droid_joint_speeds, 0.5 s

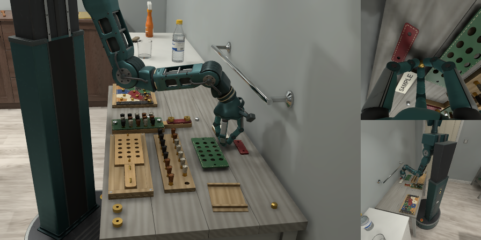R joints -13 14 89 16 -66 155, 506 128 22, 0 0 -100, -81 -59 0, 11, tips 0 -12 152, 13 7 152, -13 7 152. Torso joints 656. Base. Camera 821 -853 576, -40 81 -43, 89 46 5

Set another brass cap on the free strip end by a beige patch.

[-0.12, -0.19, 0.73, 0.16, -0.60, -0.11, 1.00, 0.000, -0.002, 0.000, 0.003, 0.001, 0.002, 0.000, 0.000, 0.000, 0.000, 0.000, 0.000, 0.000]
